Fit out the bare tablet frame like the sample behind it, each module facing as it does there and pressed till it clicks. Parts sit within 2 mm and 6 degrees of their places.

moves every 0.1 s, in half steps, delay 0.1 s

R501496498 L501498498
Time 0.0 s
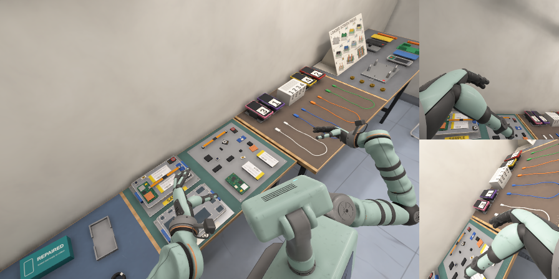C547 R594670410405523519528543586081t513490603i518589604m503590605e659706341 L484627331554537575573524436081t513510603i518411604m503411605e434657236

R502492496e508480488 L502492496
R504480495502500501500e518448462 L505480494e506482492
R505466494e524420449 L506464492502500501500e510466487
R506456492e526404455 L507452490e514456484
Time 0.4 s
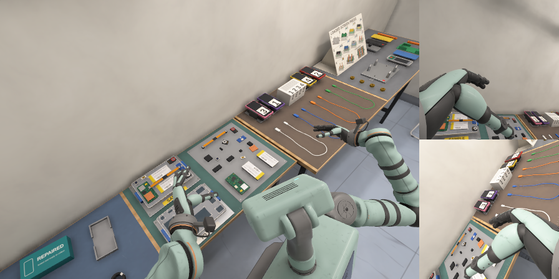C547 R594667410404522519528543586081t513490603i518589604m503590605e661701337 L484624331554537575573524436081t513510603i518411604m503411605e435655236

R504448495e525396465 L505448494e513454491
R501452498e521410479 L501452498e511458492
R500456500e518422484 L497458501e511460490
R500462500e517432488 L497462501e511462490
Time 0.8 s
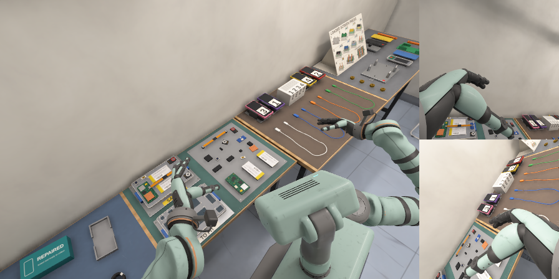C547 R595656410404522519527542586081t513490603i518589604m503590605e667675329 L485613330554537575572525436081t513510603i518411604m503411605e438642233

R499462497e516436490 L501462498e511462490
R501458498e515434492 L502460496e511462492
R501462498e514438493 L501462498e511464492
R501464498e513442495 L498464499e509464491
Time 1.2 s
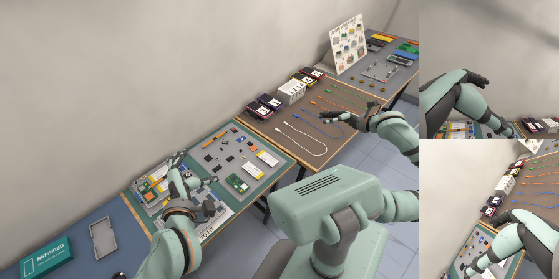C547 R595648410404522519527542586081t513490603i518589604m503590605e670664327 L485605330554537575572525436081t513510603i518411604m503411605e440636231

R501460498e513442500 L498462499e511462492
R498456499e513446506 L500458500e511458492
R498460499e512456508 L501460498e510462494
R500464500e509464509 L498466499e507466494
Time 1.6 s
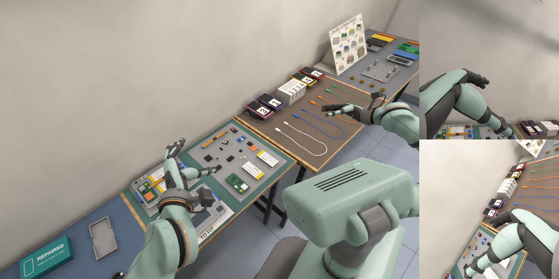C547 R595640410404522519527542586081t513490603i518589604m503590605e673651327 L484597330554537575573525436081t513510603i518411604m503411605e442627230

R500468500e509468509 L497470501e507468494
R498478499e508472506 L497478501e506472492
R498490499498500499500e504482506 L498490499
R499496497 L499498497
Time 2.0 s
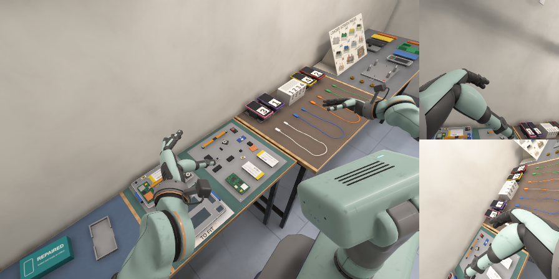C547 R594635410404522519527543586081t513490603i518589604m503590605e675644329 L484592331554537575572525436081t513510603i518411604m503411605e444620228

L498500499498500499500
hold
hold
L502494496 B501500500
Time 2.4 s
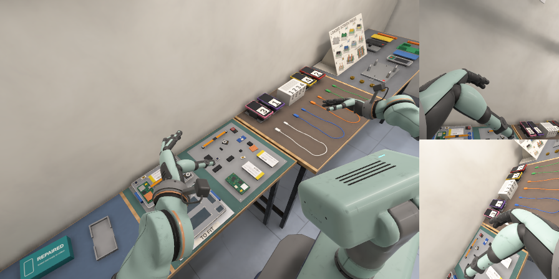C547 R594635410405523519528543586081t513490603i518589604m503590605e675643330 L483592331554537575573524435081t513510603i518411604m503411605e444620228

B509496500
B523491500
B535486500
B539484500
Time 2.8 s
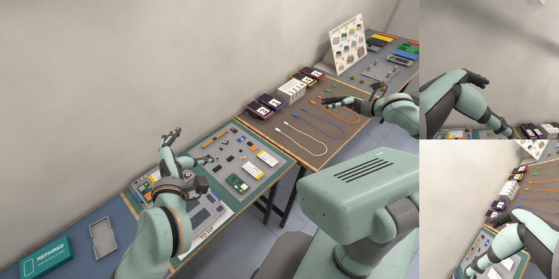C547 R592634414404522520527542586081t513490603i518589604m503590605e672643334 L482591334554537576572525436081t513510603i518411604m503411605e442620232

B535486500
B523491500
hold
hold
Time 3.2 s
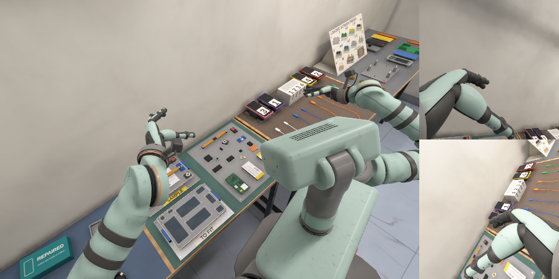C547 R583636432405524519528544585081t513490603i518589604m503590605e665643348 L472593353555538575573523435081t513510603i518411604m503411605e434620246

hold
hold
hold
hold
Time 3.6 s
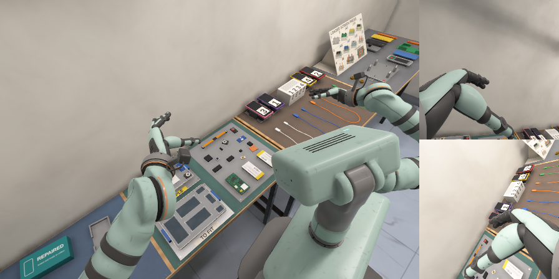C547 R585635427404522519527543586081t513490603i518589604m503590605e665643348 L475592347554537575573524436081t513510603i518411604m503411605e435620246

hold
hold
hold
hold
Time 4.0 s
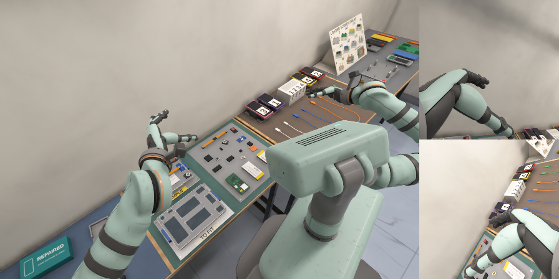C547 R585635429405523519528543586081t513490603i518589604m503590605e665643348 L474592349555537575573524435081t513510603i518411604m503411605e434620246

hold
Ri499500500m500489500
Ri497500500m500467492
Ri496500500m501452473
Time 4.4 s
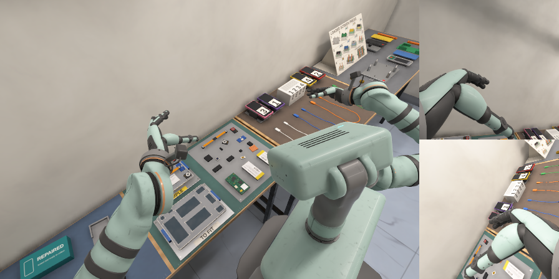C547 R585635428405523519528543586081t513490603i517589604m503577605e665643348 L474592349554537575573524436081t513510603i518411604m503411605e434620246

Ri496500500m502460461
Rm502479466
Rm501494481
hold
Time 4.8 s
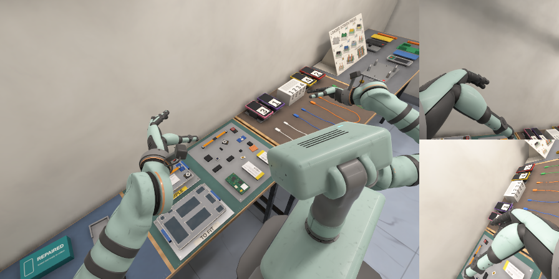C547 R585635428405523519527543586061t513490603i513588604m505537567e665643348 L474592349554537575573524436081t513510603i518411604m503411605e434620246

hold
R498498499m500500499
R495504502500498500500
R486516507497496501500e497510521
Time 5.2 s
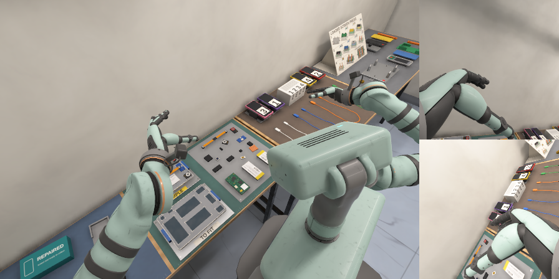C547 R584636429404523519527543586060t513489603i513588604m505537563e665644348 L474592349554537575573524436081t513510603i518411604m503411605e434620246

R474530512496494500500e495518535
R461544517494490499500e493528548 L500498500
R445556518492486498500e490532559
R428568517493484497500e481532573
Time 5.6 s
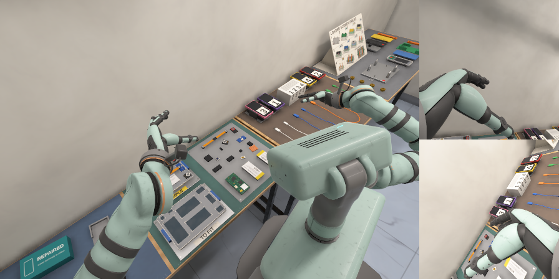C547 R577644432403523512522547586060t513489603i513588604m505537562e664648355 L474592349554537575573524436081t513510603i518411604m503411605e434620246

R413576510495480491500e473532585
R402580502497478488500e465526589 Le501498498
R394582494501476483500e456520594
R394582486506474478500e446510596
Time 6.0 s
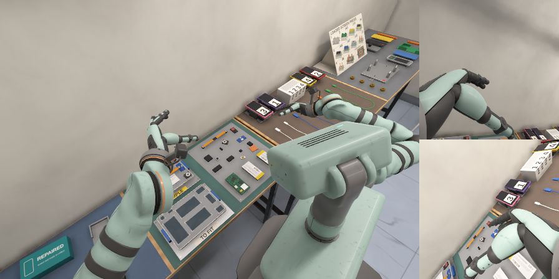C547 R557662433405530496511548587060t513489603i513588604m505537562e658655373 L474592349554537575573524436081t513510603i518411604m503411605e434620246

R399580479510472474500e443494593
R412576476515472472500e440486585
R429570478521474470500
R446566483524476467500
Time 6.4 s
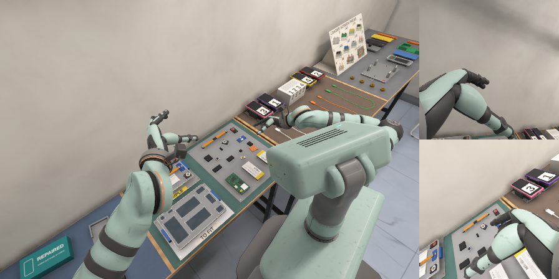C547 R534683428417551480500537593060t513489603i513588604m505537562e643654397 L474592349554537575573524436081t513510603i518411604m503411605e435620246

R464558492528478469500e448456555
R480548500529482472500e455448545 Le500500500
R496538509528486473500e461450535
R507530514527488475500e468454525
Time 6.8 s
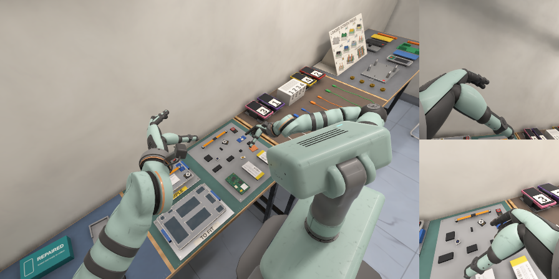C547 R530695429433572482492517598060t513489603i513588604m505537562e633644407 L474592349554537575573524436081t513510603i518411604m503411605e435620246

R514520518525490479500e477456516
R517512519521494483500e480464510
R516508514515496487500e486478507
R511502510511496492500e492486503
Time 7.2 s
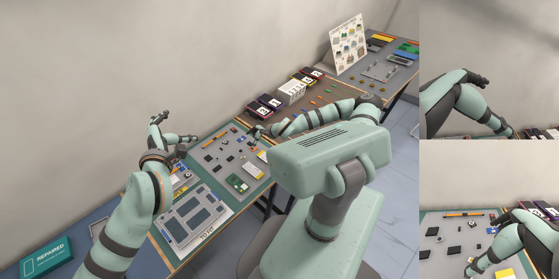C547 R533700433444583491488502599060t513489603i513588604m505537562e629636409 L474592349554537575573524436081t513510603i518411604m503411605e435620246

R506500505504498495500e495494502
hold
hold
hold
R502496496
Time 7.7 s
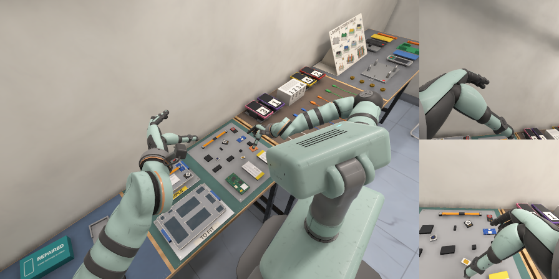C547 R534700434446584492487501599060t513489603i513588604m505537562e628635409 L474592349554537575573524436081t513510603i518411604m503411605e435620246

hold
R501496498503502499500t500504501i500496501
R497498501505504498500t500508500i500490497
R490502506506506496500t500511496i500488492
R483506512511510494500t500513490i500490489
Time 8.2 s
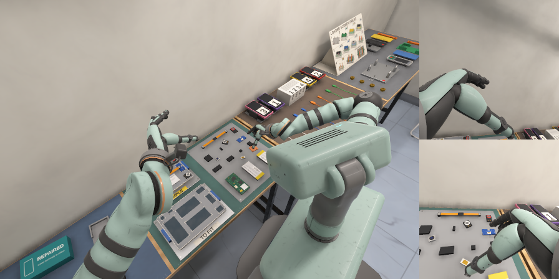C547 R533700434447584495489499599054t513493604i513582606m505537562e628636409 L474592349554537575573524436081t513510603i518411604m503411605e435620246

R476508518517516492500t500513487i500491488
R468514525520520490500t500511490i500490493
R460518530521522488500t500505498i500499500
R454522532520526490500t500509499i501491497m500500498
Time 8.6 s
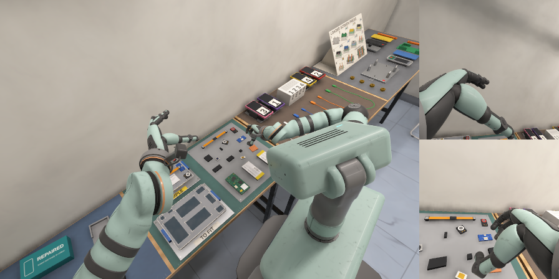C547 R528703440452587510499488599030t513509593i513567592m505537562e623654413 L474592349554537575573524436081t513510603i518411604m503411605e435620246

R449528538519528493500t500504499i500497499m499500500
R443536546511530496500t501511496i502488495m500500499e404580501
R443544551501530498500t500498498i500501500m500500501e402560501
R447548548488526501500t500498500
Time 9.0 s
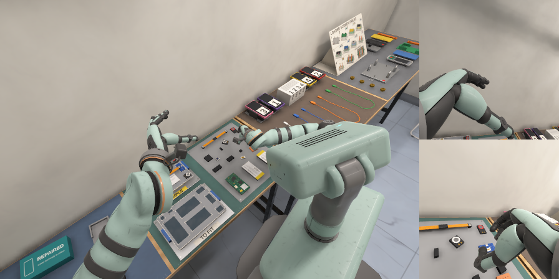C547 R517710449462588529518477596019t513517591i514561591m505537562e605675414 L474592349554537575573524436081t513510603i518411604m503411605e435619246

R457548539480520506500t500497500
R473544529479516508500t500499500
R486538520480512506500
R495530511483508503500
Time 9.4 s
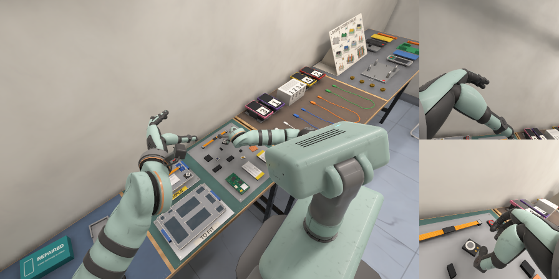C547 R507723458464591522535491593022t513516590i514563591m505537562e588682413 L474592349554537575573524436081t513510603i518411604m503411605e435619246

R497522505489506504500
R499514502494504504500
R501508498
R503502499
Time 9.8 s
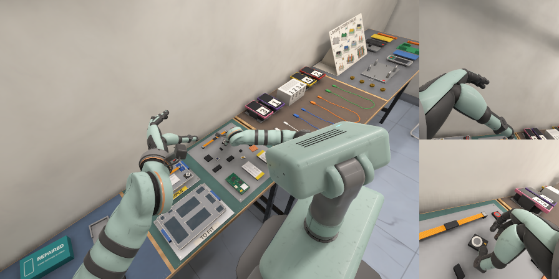C547 R506727459463591516538499592022t513516590i514563591m505537562e586683413 L474592349554537575573524436081t513510603i518411604m503411605e435619246

hold
hold
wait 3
R501494498
R502492496
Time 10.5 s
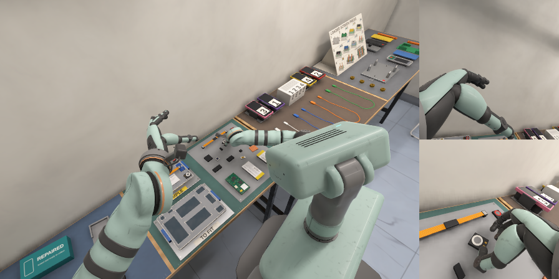C547 R506728459463591516538499592022t513516590i514563591m505537562e586683413 L474592349554537575573524436081t513510603i518411604m503411605e435620246

hold
R503496499
hold
hold
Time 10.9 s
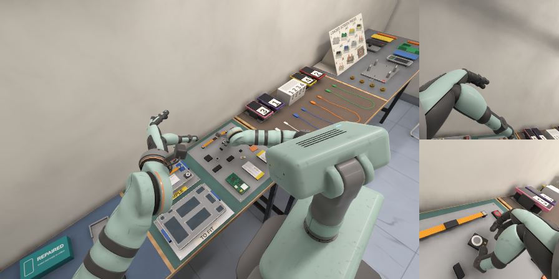C547 R506727459463591516538499592022t513516590i514563591m505537562e586683413 L474592349554537575573524436081t513510603i518411604m503411605e435620246

R498500499
R497506501
R497510501
R495514502
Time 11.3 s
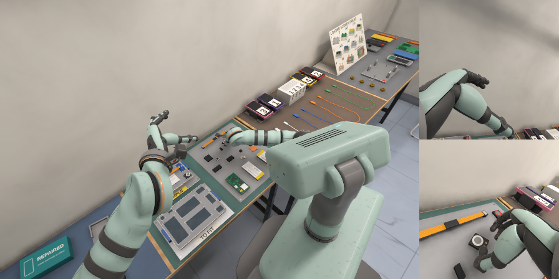C547 R506729460463591516538499592022t513516590i514563591m505537562e585684412 L474592349554537575573524436081t513510603i518411604m503411605e435620246

R495512502
R496508500
R498506499e494496504
R500504500e494494504
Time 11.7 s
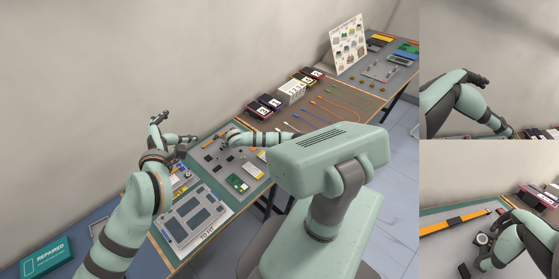C547 R504732460463591516538499592022t513516590i514563591m505537562e584684412 L474592349554537575573524436081t513510603i518411604m503411605e435620246

R500502500e496498500
Re496500498
hold
hold
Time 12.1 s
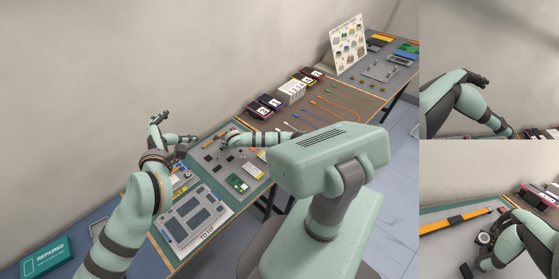C547 R504733461463591516538499592022t513516590i514563591m505537562e583684412 L474592349554537575573524436081t513510603i518411604m503411605e435619246

Rt501504500i501496500
Rt501505500i501495500
hold
Rt500503500i500495500
Ri500495500
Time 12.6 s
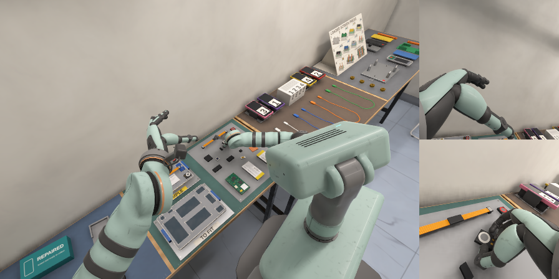C547 R504733461463591516538499592015t514520590i515558591m505537562e583684412 L474592349554537575573524436081t513510603i518411604m503411605e435619246

Rt500502500
Rt500499500i500499500
Rt500502499i500498499m500500499
Rt500505498i501495497m500500497
hold
Rt500507498i501492497m500500497
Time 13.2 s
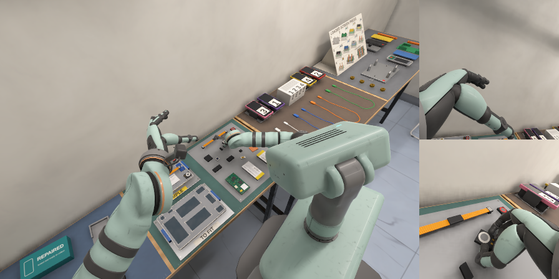C547 R504733461463591516538499592013t514521590i514556591m505537561e583684412 L474592349554537575573524436081t513510603i518411604m503411605e435619246

Rm500500497
hold
R501498498m500500497
hold
R501496498498498499500
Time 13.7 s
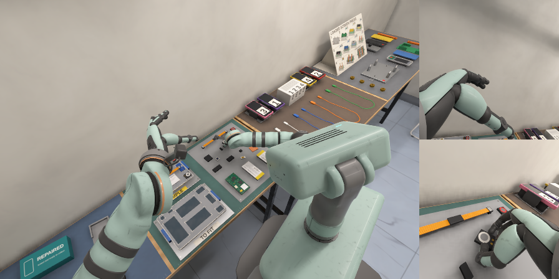C547 R504733460463591516538499592012t514521591i514556591m505537556e583684412 L474592349554537575573524436081t513510603i518411604m503411605e435619246

R501488498m500500498
R500482500500496500500
R501478498502488501500
R503476495502480501500t500505498i501495498m500501498
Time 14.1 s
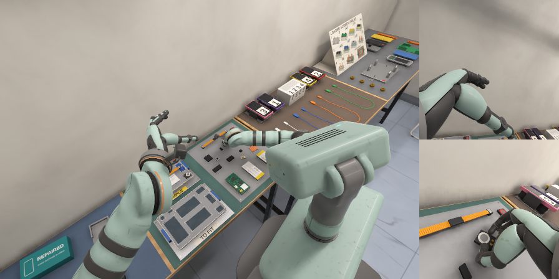C547 R504731460463592515535500594012t514521591i514555591m505537554e584683413 L474592349554537575573524436081t513510603i518411604m503411605e435620246

R502474490499472502500t500503498i500496499m500501499
R501474485499466502500
R500474480500464500500m500500501
R498476477500462500500i501495498
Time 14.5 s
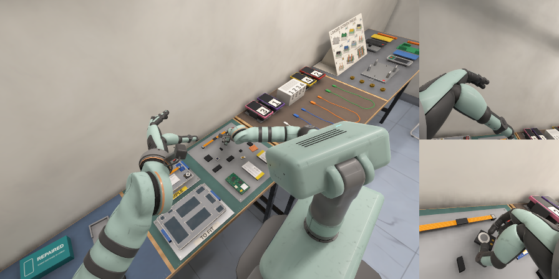C547 R504726458460591506514499599013t514522591i514556592m505538553e590679415 L474592349554537575573524436081t513510603i518411604m503411605e435619246

R497480474500462500500
R498484471500462500500t500504498i501494497
R499486469498462499500m500500499
R499486469497462501500t500505498i501493497
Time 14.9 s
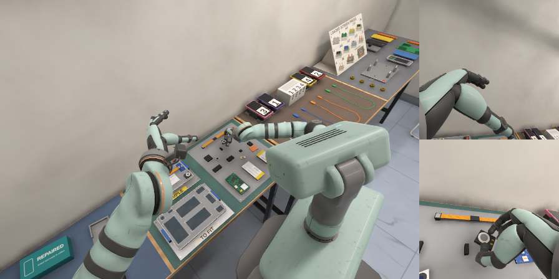C547 R503722452460592495485499599013t514522591i514556592m505538554e597674416 L474592349554537575573524435081t513510603i518411604m503411605e435620246

R497488470499462502500t500506498i501492497
R497488470500462500500e512472508
R497490468500462500500i501493497e509470509
R496492467500462500500i501492496
